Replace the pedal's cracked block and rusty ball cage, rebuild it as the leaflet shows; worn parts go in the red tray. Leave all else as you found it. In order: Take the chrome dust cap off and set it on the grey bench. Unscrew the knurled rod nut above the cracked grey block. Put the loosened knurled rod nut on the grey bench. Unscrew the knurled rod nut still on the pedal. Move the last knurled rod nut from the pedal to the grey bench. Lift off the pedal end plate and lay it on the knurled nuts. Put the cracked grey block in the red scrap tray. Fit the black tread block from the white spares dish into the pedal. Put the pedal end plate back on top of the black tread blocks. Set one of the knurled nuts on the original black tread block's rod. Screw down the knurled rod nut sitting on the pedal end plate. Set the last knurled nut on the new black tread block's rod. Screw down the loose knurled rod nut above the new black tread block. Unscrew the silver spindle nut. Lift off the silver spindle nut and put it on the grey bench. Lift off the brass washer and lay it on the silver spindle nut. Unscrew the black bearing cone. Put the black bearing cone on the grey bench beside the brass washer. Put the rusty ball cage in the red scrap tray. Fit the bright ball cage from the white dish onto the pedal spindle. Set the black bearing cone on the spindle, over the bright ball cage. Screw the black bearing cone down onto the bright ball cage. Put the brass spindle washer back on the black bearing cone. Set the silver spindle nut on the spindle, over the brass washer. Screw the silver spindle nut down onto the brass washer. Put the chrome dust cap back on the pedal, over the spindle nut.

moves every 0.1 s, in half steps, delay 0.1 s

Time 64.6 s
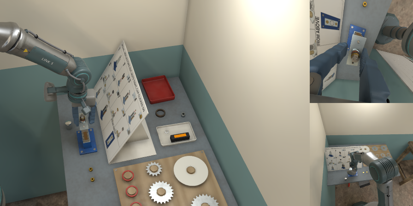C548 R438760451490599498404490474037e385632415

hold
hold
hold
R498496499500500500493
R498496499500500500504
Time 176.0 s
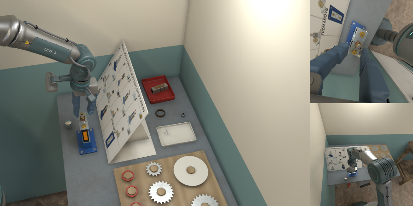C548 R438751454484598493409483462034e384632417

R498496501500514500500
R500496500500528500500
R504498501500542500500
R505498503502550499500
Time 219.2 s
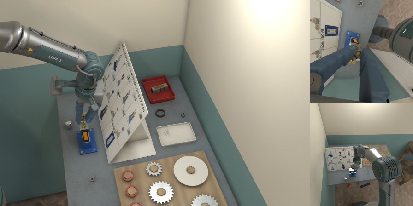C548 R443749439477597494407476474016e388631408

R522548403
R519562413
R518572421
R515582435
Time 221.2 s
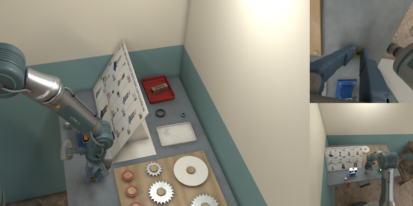C548 R451789407477597494407476474016e412650400

R498502499
R498498499
R498486499
R495478497
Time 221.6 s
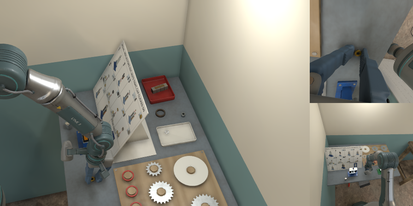C548 R452790407477597494407476474020e412651400

R495480497
hold
hold
hold
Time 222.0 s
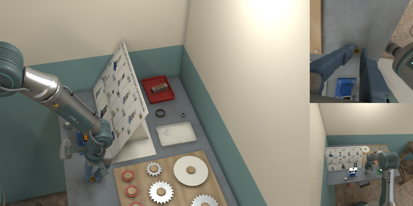C548 R451788407477597494407476474020e411649399

hold
R493470512500502500513
R490444528
R485422546501504498500
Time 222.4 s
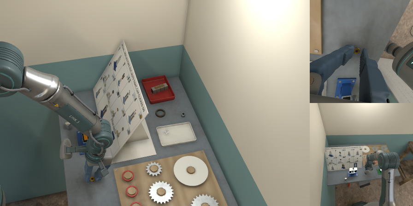C548 R451784409477597494406476474024e408645400

R482418556501504498500
R480416563501506498500
R481420567501506498500
R479422569501506498500
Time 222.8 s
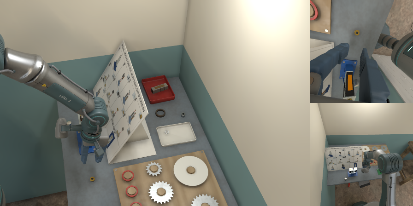C548 R447768421479598495405478477033e396636404

R478422572501506498500
R477424574502506499500
R477430576502506499500
R478438578501506498500
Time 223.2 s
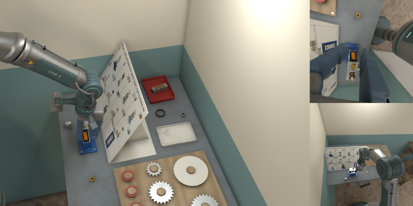C548 R443755434481598496404480481033e389631407

R477450580501508498500
R477476574501508498500
R479504561
R486526536502502499500
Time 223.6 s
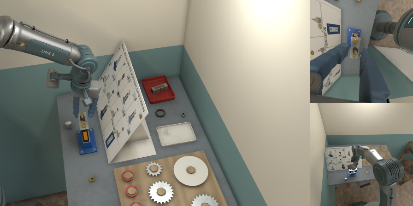C548 R438745452482598497403482486033e383630414

R494534514502502499500
R499534502
R500528500
R499516498
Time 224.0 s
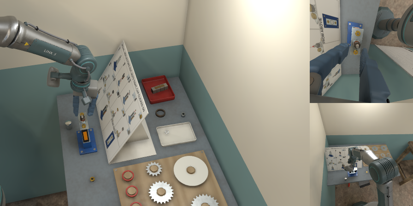C548 R438752456482598498402482487033e385632416

hold
hold
hold
R497496497500486500500
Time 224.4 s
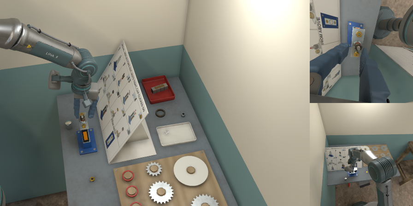C548 R438754455483598498402482487033e386632416

R496498495500472500500
R496498495500466500500
R498498494500470500500
R506496498500478500500
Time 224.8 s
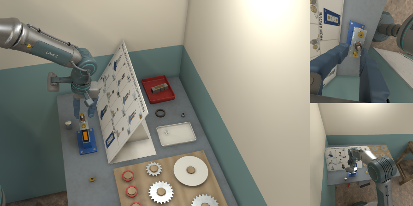C548 R438754455483598495406482470033e386633417

R513498496499486498500
R527498465499490498500
R537498436501490498500
R527498444502490499500
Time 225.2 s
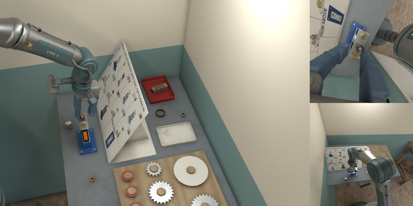C548 R439754453484598492410482461033e387633417

R504498478501490498500
R473498527499490498500
R461494558499490496500
R478496551499490498500
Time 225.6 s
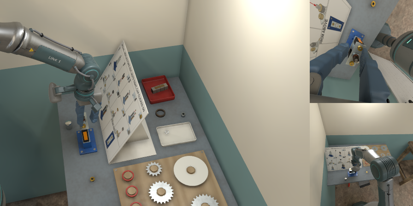C548 R440754450484598492413483453033e385632416

R503498518500492500500
R532498469501492502500
R548498439502490499500
R535498445503490497500
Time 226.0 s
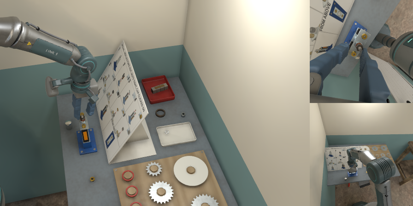C548 R439754452484598490416481449033e386633417

R508498479501490496500
R469498522499490498500
R453496552499490498500
R470496547
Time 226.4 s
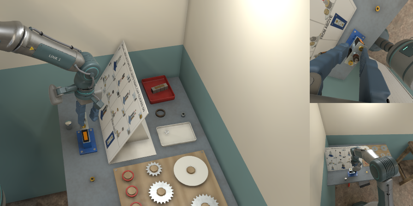C548 R441754448486598490420482443033e386632415

R501498518
R535498472
R554498444
R539498450
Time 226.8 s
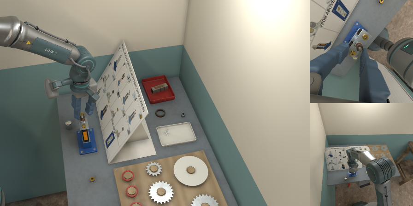C548 R439754452486598489421482441033e386633418

R506498479
R467498523
R453494550
R470496547
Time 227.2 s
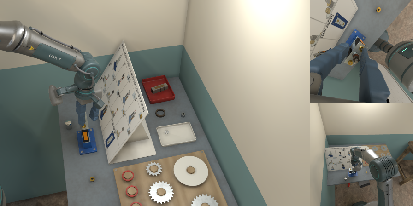C548 R440754450486598490421483441033e385632417

R501498518
R534498473
R553498442
R542498447
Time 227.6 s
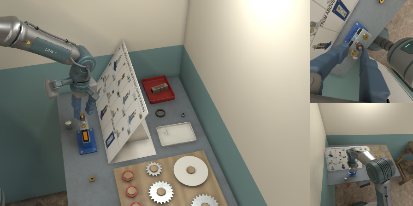C548 R440754451485598489421482441033e387633416

R508500479
R467498523
R451494551
R470496547
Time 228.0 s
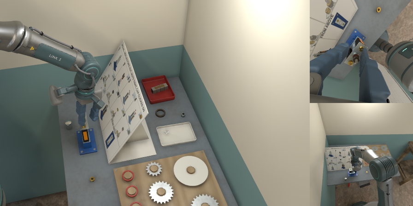C548 R442754448486598490421482441033e386632415

R501498518
R533498471
R553498442
R542500445
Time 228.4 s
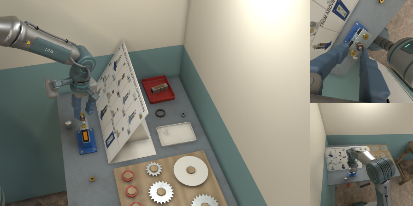C548 R440753451485598489421481441033e387633416

R511500474
R477498520
R455496550
R467494548
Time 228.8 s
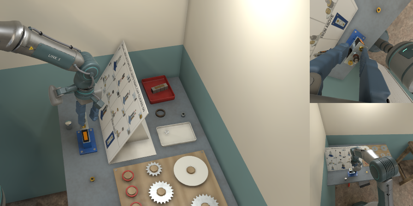C548 R441754450486599490421483441033e385632417

R498496520
R533498471
R551498442
R540498446
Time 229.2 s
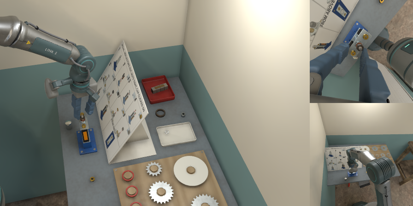C548 R440753451485598489421482441033e387633416

R511500474
R475498520
R455496551
R469496547
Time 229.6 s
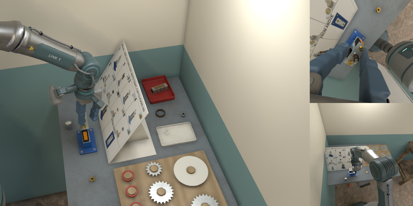C548 R440754450486598490421483441033e385632417

R500496519
R533498471
R551498442
R542498445
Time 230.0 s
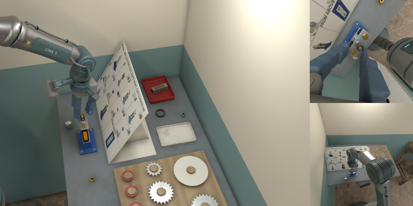C548 R438754453485598489421482441033e386633418

R509498474
R474498518
R453496550
R461494543
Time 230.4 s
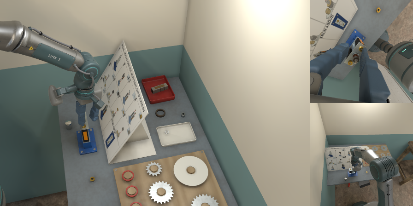C548 R440754449486599490421483441033e385632417

hold
R499498496
R501498496
hold
